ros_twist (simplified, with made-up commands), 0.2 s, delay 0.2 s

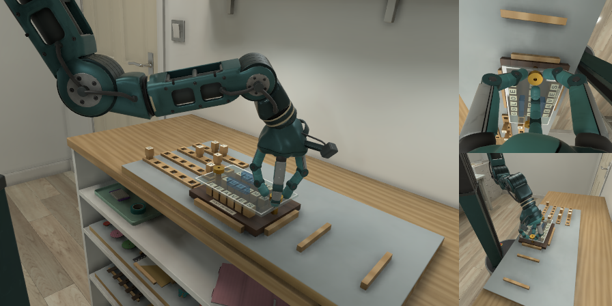R 196 -465 85, 0 0 -100, -50 87 0, 31, tips 0 -24 153, 20 12 152, -21 12 153. Base. Camera -396 -437 402, 92 11 -37, 14 -99 6

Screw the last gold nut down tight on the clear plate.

twist: {linear: {x: 0.002, y: -0.001, z: -0.001}, angular: {x: 0.00, y: 0.01, z: 1.80}}
gripper: {position: 0.032}
thumb: {thumb_x: 0.000, thumb_y: 0.000, thumb_z: 0.000}
index: {index_x: 0.000, index_y: 0.000, index_z: 0.000}
middle: {middle_x: 0.000, middle_y: 0.000, middle_z: 0.000}
cmd_vel: {linear: {x: 0.000, y: 0.000}, angular: {z: 0.00}}
